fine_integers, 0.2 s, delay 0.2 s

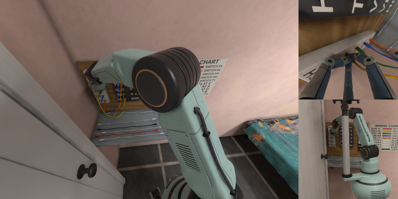R 666 253 1165, 72 15 -67, -63 53 -56, 0, tips 0 0 142, 9 4 146, -8 5 146. Base. Head -25 43. Camera 44 176 1544, 66 -31 -69, -42 -91 0
66638,25264,116466,-11885,20076,-3342,0,0,48,14173,918,448,14598,-845,510,14584,0,0,0,-4338,7587

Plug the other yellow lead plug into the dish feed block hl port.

66808,25175,116480,-11822,20016,-3405,3751,0,2041,12562,-2565,-1473,11319,2602,-1451,11293,17,-8,-4,-4337,7587
